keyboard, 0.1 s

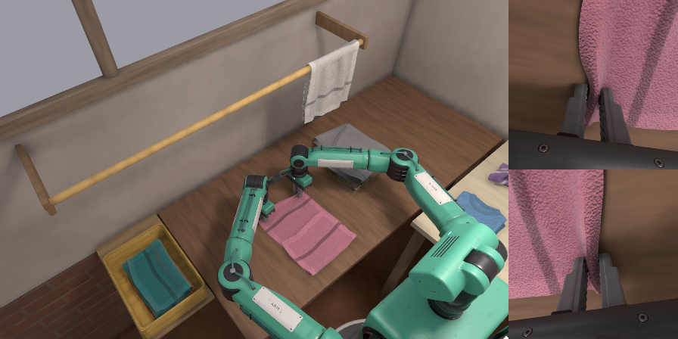R 134 1243 921, 1 99 -11, -62 9 78, 13. L -12 1243 803, 11 99 -4, 66 -10 -75, 14. Base. Camera 1258, -3 76 65, 100 4 0

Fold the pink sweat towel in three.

R> d1 s1 x4 L> d2 s1 x5
